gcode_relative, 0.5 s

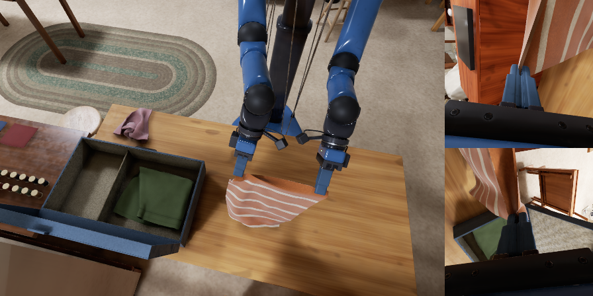R 824 -80 468, 50 -8 -86, 86 0 51, 4. L 822 151 466, 76 -1 -65, -65 0 -76, 3. Base. Camera 1132 -40 1170, -46 -13 -88, -25 97 -1

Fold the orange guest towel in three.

T1 G91 G1 X64.7 Y-0.1 Z-18.2 A0.0 B-15.9 C0.2 S0.0
T2 G91 G1 X66.6 Y-0.6 Z-15.4 A0.1 B-4.2 C-0.2 S0.2
